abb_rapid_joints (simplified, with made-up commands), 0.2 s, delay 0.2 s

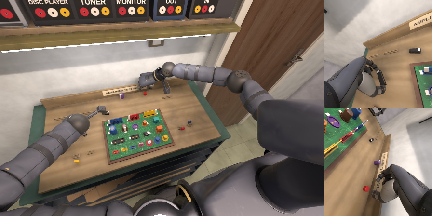R joints 88 7 -105 56 103 -34 -44, 697 57 88, 39 -7 -92, 16 99 0, 17, tips 15 24 124, 15 69 126, 6 44 74, -10 40 66, -21 39 59. L joints 103 75 -121 113 45 -61 84, 520 416 80, 3 1 -100, -87 -48 -3, 31, tips 15 -16 124, 16 -77 125, 7 -45 62, -10 -43 56, -22 -42 51. Torso joints 718. Camera 78 252 739, 55 -29 -78, -34 -93 11
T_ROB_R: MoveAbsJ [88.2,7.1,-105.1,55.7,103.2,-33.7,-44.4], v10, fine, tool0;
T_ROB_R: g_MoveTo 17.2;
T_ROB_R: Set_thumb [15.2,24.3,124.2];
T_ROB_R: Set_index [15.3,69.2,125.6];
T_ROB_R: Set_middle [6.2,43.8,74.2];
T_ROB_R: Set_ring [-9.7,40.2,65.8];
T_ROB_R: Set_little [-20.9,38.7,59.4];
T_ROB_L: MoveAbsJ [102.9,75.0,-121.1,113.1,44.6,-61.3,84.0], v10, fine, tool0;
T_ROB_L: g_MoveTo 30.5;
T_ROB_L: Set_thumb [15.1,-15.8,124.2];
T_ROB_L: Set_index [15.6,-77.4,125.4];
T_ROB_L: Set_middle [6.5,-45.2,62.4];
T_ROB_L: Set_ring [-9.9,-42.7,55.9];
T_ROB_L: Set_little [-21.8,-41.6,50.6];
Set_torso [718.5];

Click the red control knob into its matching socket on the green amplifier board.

T_ROB_R: MoveAbsJ [84.0,5.2,-103.8,50.0,102.4,-31.6,-48.9], v150, fine, tool0;
T_ROB_R: g_MoveTo 17.6;
T_ROB_R: Set_thumb [15.3,24.1,124.3];
T_ROB_R: Set_index [15.2,69.8,125.6];
T_ROB_R: Set_ring [-9.8,40.3,65.7];
T_ROB_R: Set_little [-20.6,38.7,59.4];
T_ROB_L: MoveAbsJ [99.7,67.1,-118.4,118.9,45.4,-80.3,108.0], v200, fine, tool0;
T_ROB_L: g_MoveTo 15.2;
T_ROB_L: Set_thumb [16.0,-31.0,122.1];
T_ROB_L: Set_index [16.9,-62.4,123.2];
T_ROB_L: Set_middle [6.5,-44.4,62.9];
T_ROB_L: Set_ring [-10.0,-42.8,55.7];
T_ROB_L: Set_little [-21.4,-41.6,50.5];
